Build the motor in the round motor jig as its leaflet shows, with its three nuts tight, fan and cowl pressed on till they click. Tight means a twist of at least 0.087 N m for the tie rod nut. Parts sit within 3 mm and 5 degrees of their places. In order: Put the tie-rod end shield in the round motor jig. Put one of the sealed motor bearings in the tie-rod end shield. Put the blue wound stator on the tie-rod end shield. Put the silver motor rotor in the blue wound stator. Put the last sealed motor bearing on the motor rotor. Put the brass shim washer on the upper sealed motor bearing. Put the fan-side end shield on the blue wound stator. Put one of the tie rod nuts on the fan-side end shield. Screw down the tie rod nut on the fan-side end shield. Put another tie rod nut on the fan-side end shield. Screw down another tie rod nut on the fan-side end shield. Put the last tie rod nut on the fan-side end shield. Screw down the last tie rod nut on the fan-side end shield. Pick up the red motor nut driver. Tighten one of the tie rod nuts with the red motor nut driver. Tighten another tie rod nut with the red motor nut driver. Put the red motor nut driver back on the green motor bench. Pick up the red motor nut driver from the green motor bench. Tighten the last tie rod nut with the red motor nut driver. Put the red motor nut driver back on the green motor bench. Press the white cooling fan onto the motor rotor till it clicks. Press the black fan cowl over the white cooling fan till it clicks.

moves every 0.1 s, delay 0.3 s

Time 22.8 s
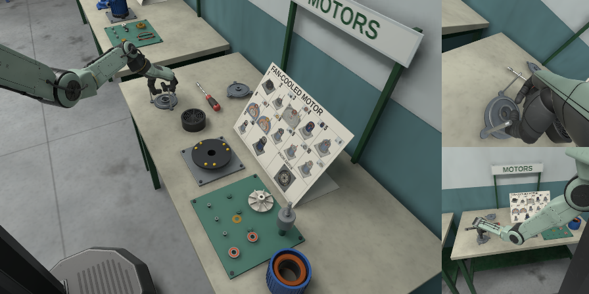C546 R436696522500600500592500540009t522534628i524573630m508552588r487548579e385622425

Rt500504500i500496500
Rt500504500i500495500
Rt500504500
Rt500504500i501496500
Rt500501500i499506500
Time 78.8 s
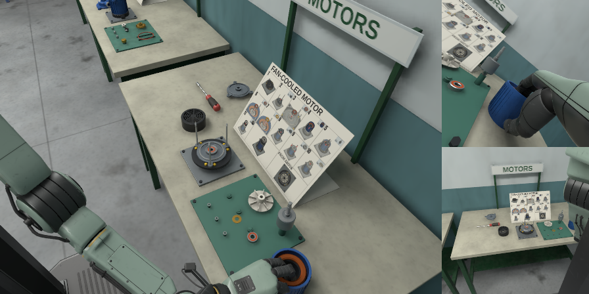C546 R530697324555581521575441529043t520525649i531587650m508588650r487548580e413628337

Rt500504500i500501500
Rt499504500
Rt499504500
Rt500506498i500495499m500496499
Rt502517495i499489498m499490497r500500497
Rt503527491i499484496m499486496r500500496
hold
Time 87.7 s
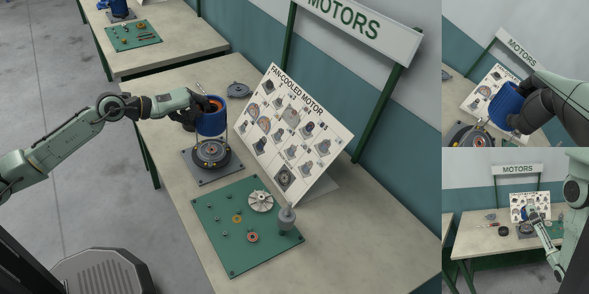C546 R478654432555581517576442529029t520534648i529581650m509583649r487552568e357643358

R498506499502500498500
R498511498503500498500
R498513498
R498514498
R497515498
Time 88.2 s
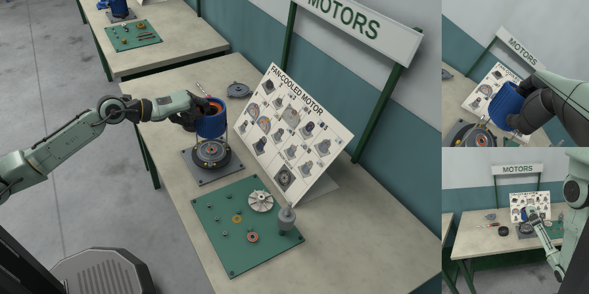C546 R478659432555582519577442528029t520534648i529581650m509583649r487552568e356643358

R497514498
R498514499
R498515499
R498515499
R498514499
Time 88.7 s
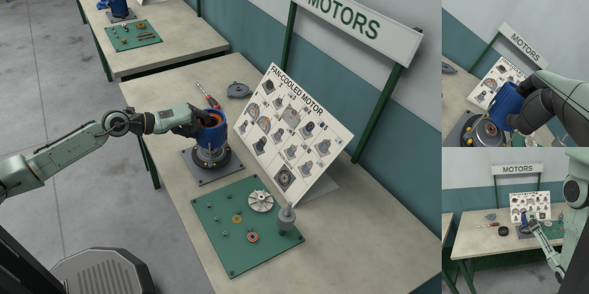C546 R478670432555581519577442528029t520534648i529581650m509583649r487552568e355642357

R498513499
R498509498
R498505498
R498500498
R498499498
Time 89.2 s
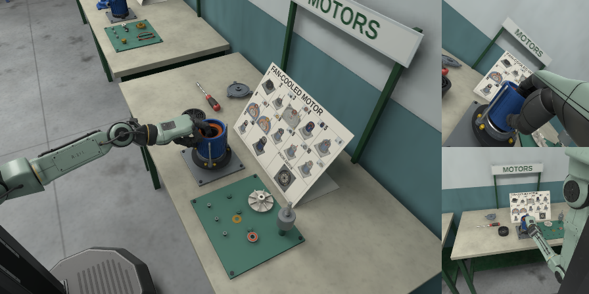C546 R478681432555581519577442528029t520534648i529580650m509583649r487552568e356643357

R498499498
R499498498
hold
hold
R500501499500500500500t503527490i499487496m499489495
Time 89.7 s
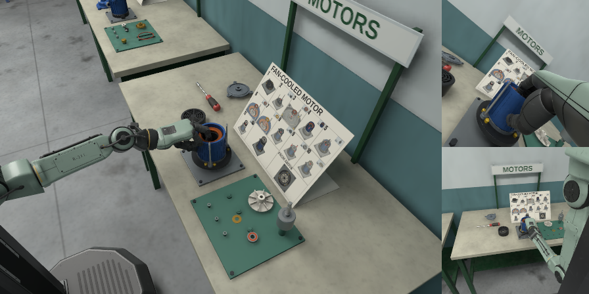C546 R478684432555581519576442528028t520534648i529581650m509583649r487552568e356643358

Rt501509498i500496499m500496499
Rt500499500i500499500m500499500
Rt500499500i500499500m500499500
Rt500499500i500500499m500500499
Rt500499500i500500499m500501500
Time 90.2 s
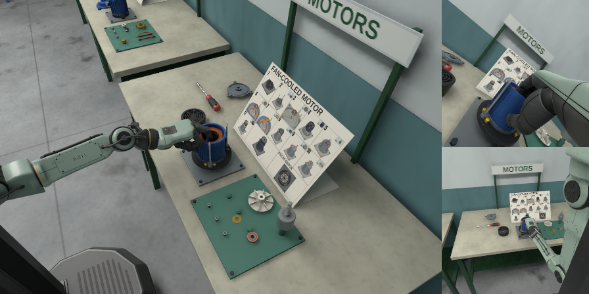C546 R478684432554582519577443528031t520534648i529583650m509585650r487552568e357643358

Rt500497500i500502500m500503499
Rt500491500i501506500m499507499r500499503
Rt500488500i502509500m499509499r500499506
Rt500492501i502508500m499508500r500499506
R500499499t500497501i501502501m500502501r500499506
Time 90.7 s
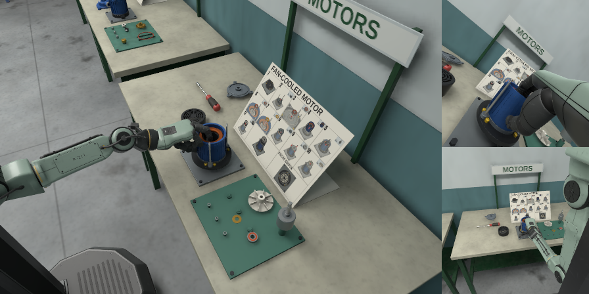C546 R478684432555581519576442528039t519529648i529586650m509589649r487552568e356643358

R500493500t500501501i500498501m500498501r500498505
R500485500i500497500m500495500r500498505
R500476499m500496500
R500469499m500497500
R501465501500500501500r500500501
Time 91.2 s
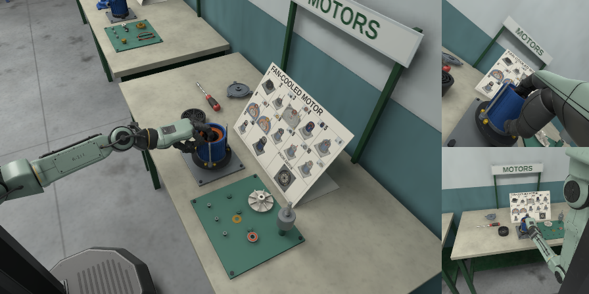C546 R478681432555581519576442528051t519522649i531591650m508593650r487549578e356643358

R504465502499501503500m500499500
R508472503497501509500
R511480504495500515500
R513483506493499518500
R514484506493500519500
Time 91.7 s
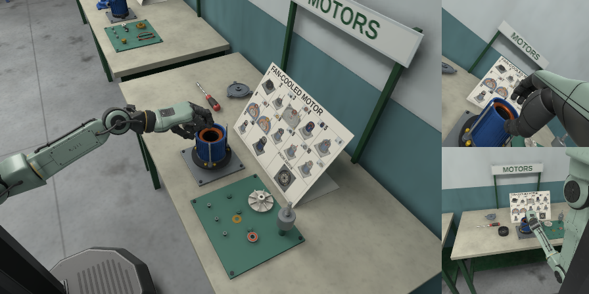C546 R479664432550585517580447528048t519523649i531590650m508590650r487548580e359643360

R514484506493500520500
R514484505493500520500
R514484505493500520500
R513486505494500518500
R508492502496500510500
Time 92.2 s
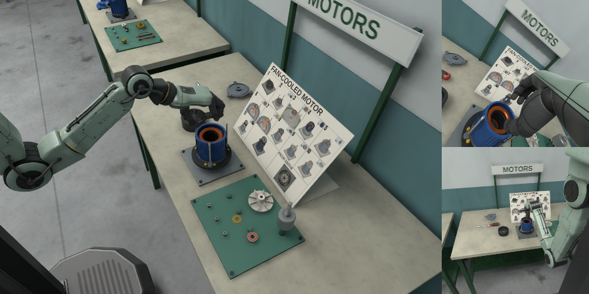C546 R485656435517598506593482533048t519523649i531590650m508590650r487548580e383641376

R502497500
hold
hold
hold
hold
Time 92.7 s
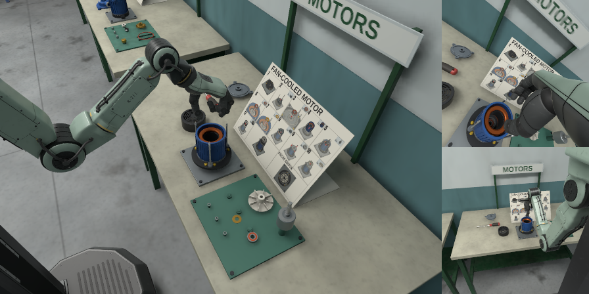C546 R488652436500600500594500534048t519523649i531590650m508590650r487548580e396637383

R501502501
R501502501
hold
hold
hold
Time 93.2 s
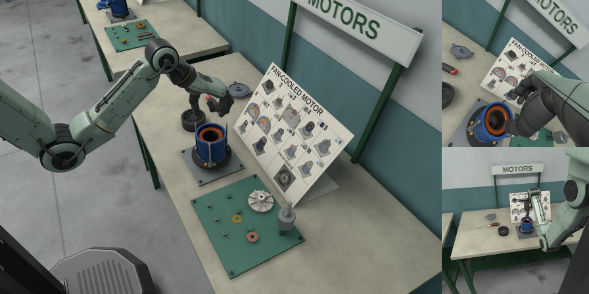C546 R488653436500600500594500534048t519523649i531590650m508590650r487548580e396637383

Rt500495501i499506502m499493497
Rt500484501i496518502m498479484
Rt500473500i493524501m499466462
Rt500471498i493527497m500470452
Rt501479497i493518496m502485459
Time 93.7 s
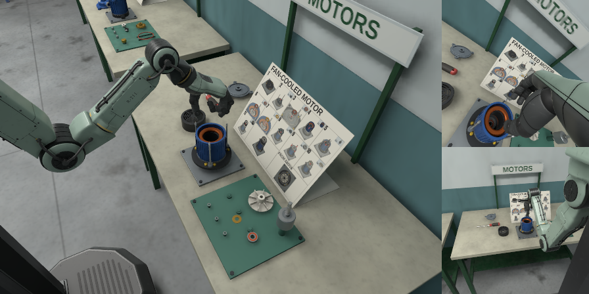C546 R488653436500600500594500534053t519517650i530598652m507581645r487548580e396637383

Rm501496481
Ri497503499m501499493
Rt500499500m500500496
hold
R501500498t500507502i500493502
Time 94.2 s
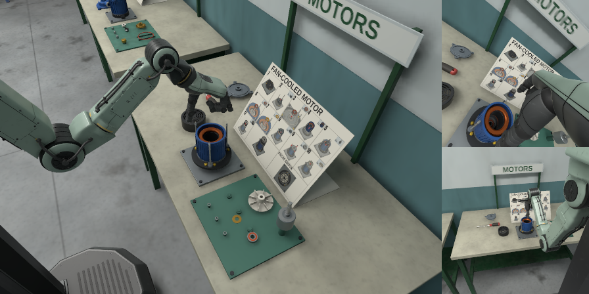C546 R488653436501600500594500534082t520487647i520625648m508552593r487548580e396637383

R506501492500502500500t500511501i500490501
R511502483500503500500t500511501i500489501
R519502472500505500500t500509500i500490500
R526502462500506500500t500509500i500491500
R530502456500507500500t500510500i500490500
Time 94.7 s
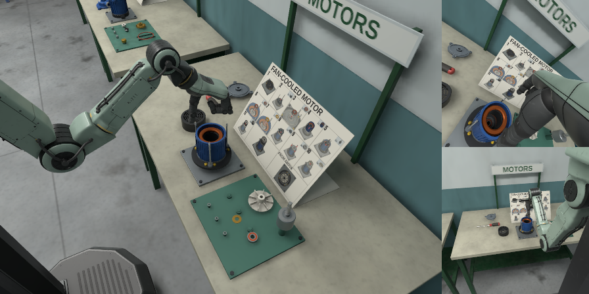C546 R491654432500600500595500532067t520497649i520615650m508552590r487548580e397637382

R532502453500508500500t500510498i500489495
R532502451500509500500t500510493i500489489
R532503451500509500500t500510486i501490484
R532503452500508499500t502510482i502491485
R532503452499508499500t502508486i502491491
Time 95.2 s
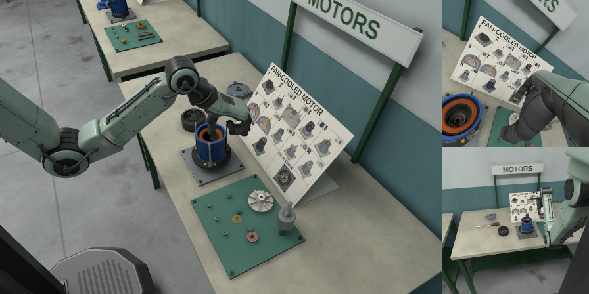C546 R507655408499600500598501518043t520512647i520597645m508552590r487548580e404635376

R533502452499509499500t502508493i502491497
R533503452499509499500t500509498i501490500
R533503452499508499500t500509500i501495500
R532502452500508499500i501495500
R529502456500508499500t500501500i500497500
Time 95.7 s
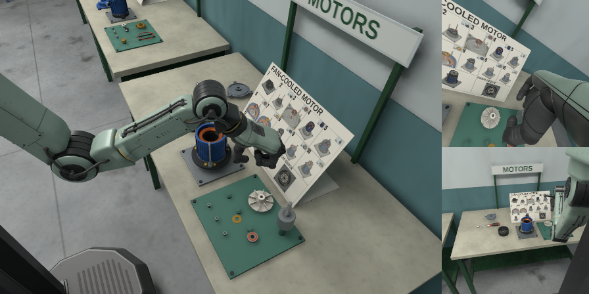C546 R525657382499600500600501502021t522527629i523582631m508552590r487548580e415631369

R526502462499507499500t500500499
R520501472499505499500t500501500
R513500482499503499500t500504500
R506500491499502499500t500502499i500497498r500500499
Rt500501500i500500499r499500500
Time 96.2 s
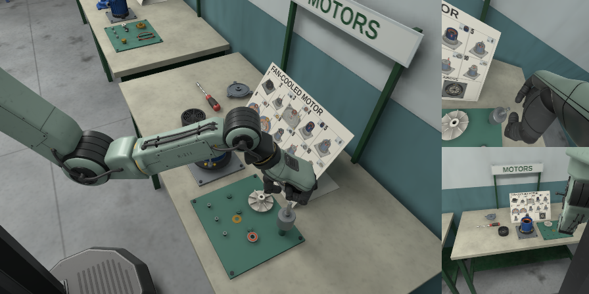C546 R540658359499600501599501489013t522532629i523577631m508552589r487548580e427623362

Ri500499500r499500500
Rt500503499i500497499m500500498r500500498
R500500501500500500500t501507497i501494498m500500496r501500496
Rt500501500i500501500m500500501r501500501
hold
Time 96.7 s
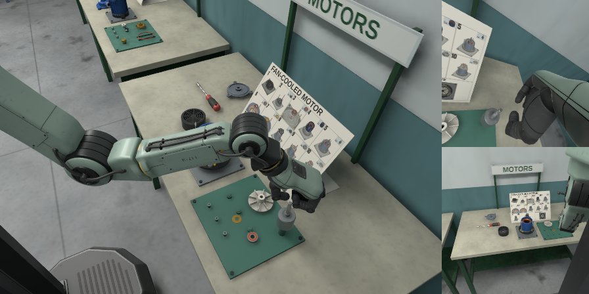C546 R542658357500600500599500487010t522535629i524576630m508552589r486548579e428623361

R500499500r500500503
hold
hold
hold
R500510504
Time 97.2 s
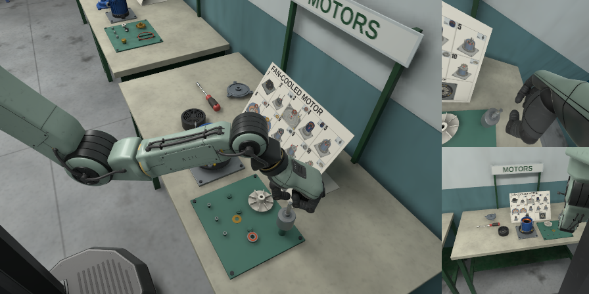C546 R542658357500600500599500487009t522536629i524577630m508552590r487548580e428623361

R500521508
R500525509
R501522507
R500518504
R500514502
R500512501
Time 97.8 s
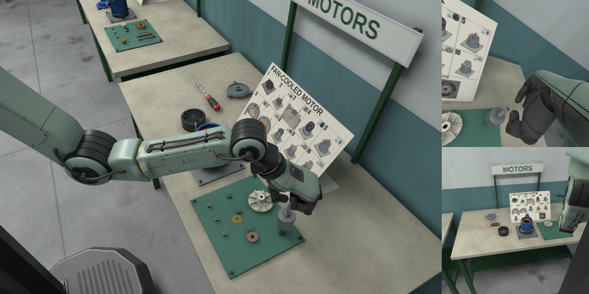C546 R542666360500600500599500487009t522536629i524577630m508552590r487548580e427624363

R500513500
R499513500
R499511500
R500506500
hold
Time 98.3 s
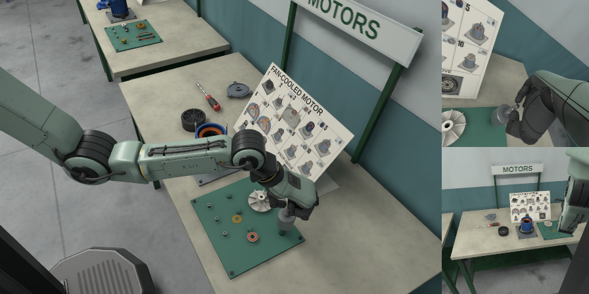C546 R542674361500600500599500487009t522536629i524577630m508552590r487548580e426624363

hold
R500500500
Rt500502500i500499501
Rt500505500i500496501
hold
Ri501495500
Ri501494500
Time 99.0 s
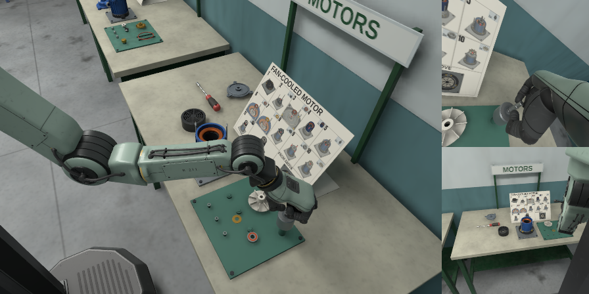C546 R542677361500600500599500487007t522538629i524576631m508552590r487548580e426624363

hold
Rt500502500i500495500
Rt500502499i500496498m500500499
Rt501511494i502489493m500500497r500500497
Rt503519489i504482488m500499496r500500496
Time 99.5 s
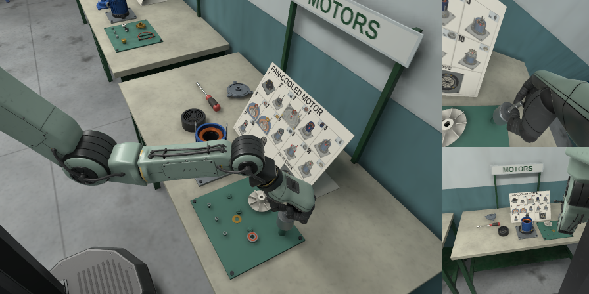C546 R542677361500600500599500487000t522541629i524568632m508552590r487548580e426624363

Rt503521488i504481487m500500496
Rt503522488i504479487m500500496r500500496
Rm500500496
R499498500i504479486m500500496r500500497
R499497500m500500496r500501497
R500495500
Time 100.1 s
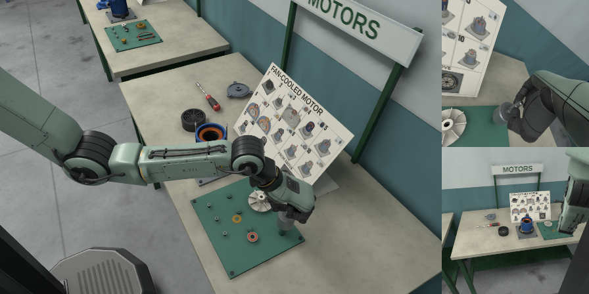C546 R542677361500600500599500487000t522543628i525567631m508552584r487548575e426624363

R500492501m500500496r500501497
R500489501
R500487500m500501497r500501497
R499490500
R499492500
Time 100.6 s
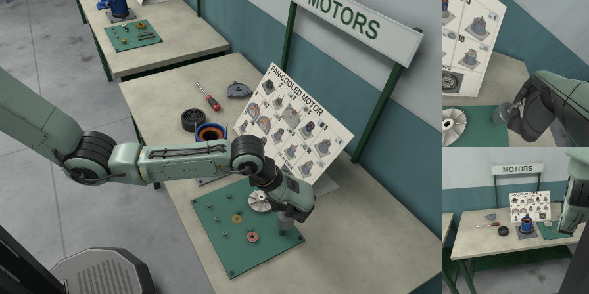C546 R542676361500600500599500487000t522543628i525568631m508552578r487550570e425625363

Rm500501499r499501499
hold
hold
hold
R499496499
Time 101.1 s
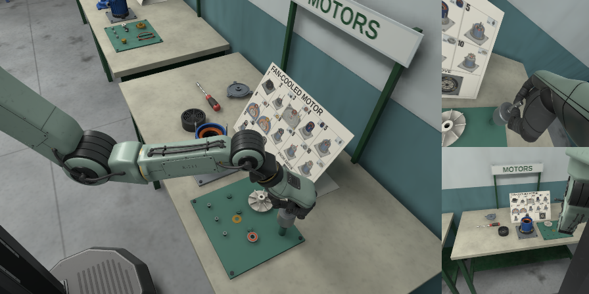C546 R542673361500600500599500487000t522543628i525568631m508554575r486551567e426624363

hold
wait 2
R498490500
R498483500
R499479500
R499479500
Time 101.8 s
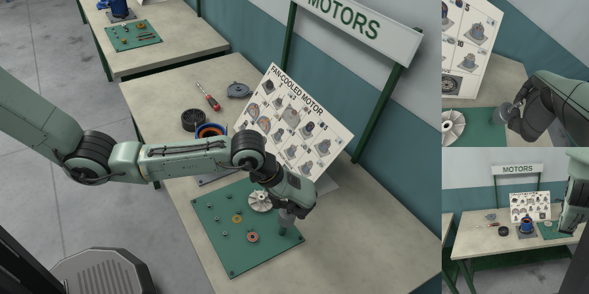C546 R542673361500600500599500487000t522543628i525568631m508554575r486551567e426624363

R499479500
R499479500
R500480500
R500483500
R500489500
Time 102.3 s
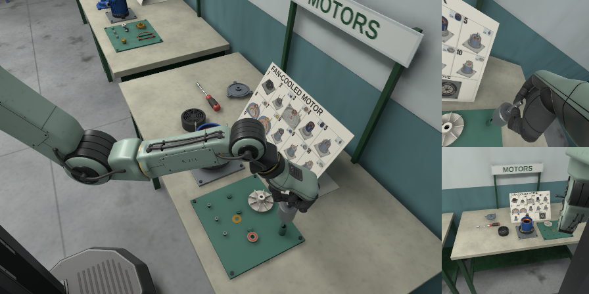C546 R542663361500600500599500487000t522543628i525567631m508554575r486551567e427623363

hold
hold
R499497501
R498496501
R495495506
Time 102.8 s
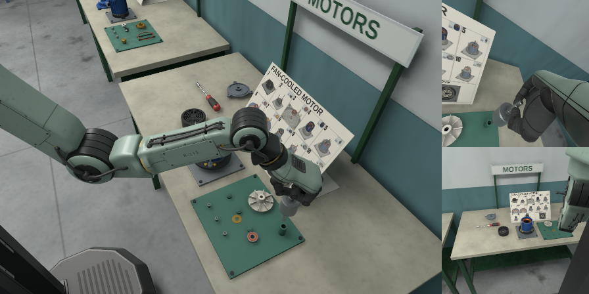C546 R542658361500600500599500487000t522543628i525567631m508554575r486551567e428623363

R491493511
R486490519
R482488524
R479487527500499500500
R479487528
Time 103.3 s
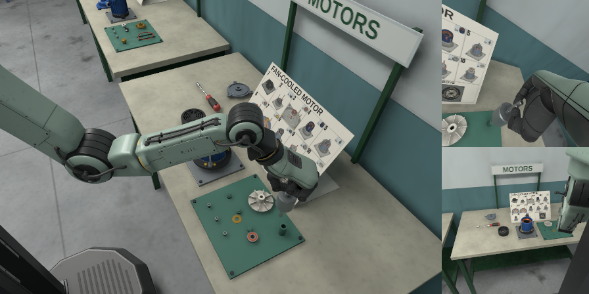C546 R539656365500600500599500487000t522543628i525567631m508554575r486551567e426625365

R479487528
R479487528500500500500
R479487529
R478487529500499500500
R479487529
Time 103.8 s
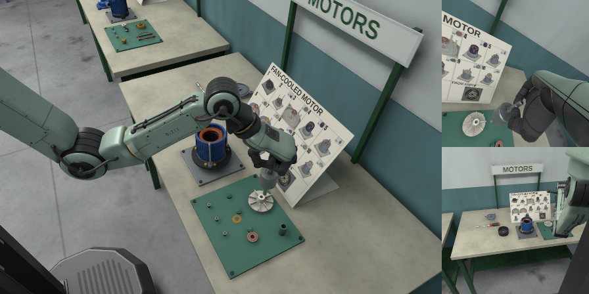C546 R527650381501600500599499488000t522543628i525567631m508554575r486551567e418629371

R479487528
R479487528501500500500
R479487528
R479486529500499500500
R479487529500499500500
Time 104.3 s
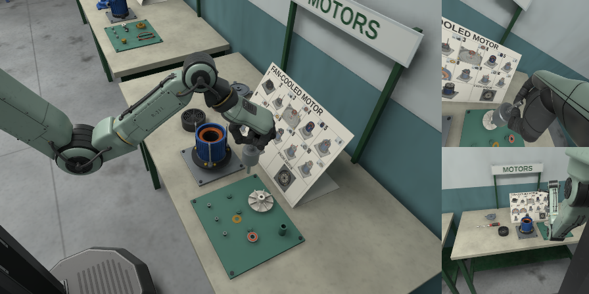C546 R516645396502600500599498489000t522543628i525567631m508554575r486551567e412632377

R479487528t505521488
R479487528
R479487528500499500500
R479488529
R478490530
